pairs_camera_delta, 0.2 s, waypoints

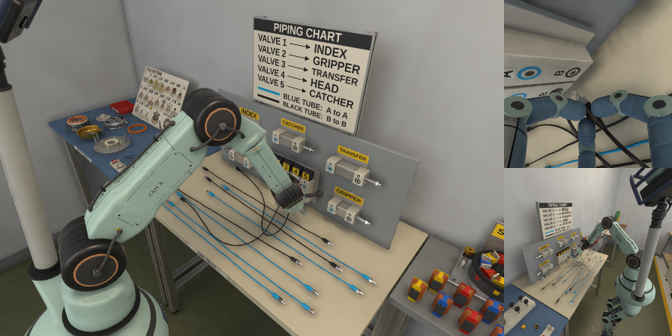R 154 122 1143, 22 21 95, -38 92 -11, 10, tips 0 -11 130, 12 5 132, -13 6 131. Base. Camera 799, 0 -84 -55

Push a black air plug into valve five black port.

position x=+7 y=-1 z=+4 rotation rx=-1.1 ry=+5.7 rz=+5.3 grip=-10 thumb thumb_x=+0 thumb_y=+1 thumb_z=-1 index index_x=-6 index_y=-2 index_z=-4 middle middle_x=+5 middle_y=-2 middle_z=-3 | base forward=+0 left=+0 turn_left=+0.0
